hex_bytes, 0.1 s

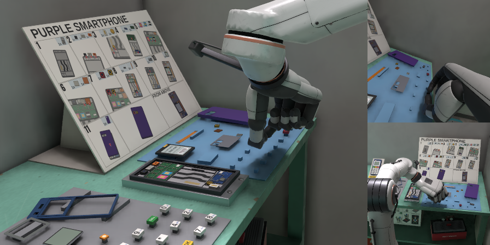R 146 301 810, -8 96 26, 64 -15 75, 0, tips 24 51 155, 26 81 157, 9 62 98, -14 58 88, -30 56 79. Base. Camera 1098, -2 30 95, 100 5 0

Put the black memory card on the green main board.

8157E67FE7FD73A7AEFFF800800800800800800800800800800800800800800800800800800
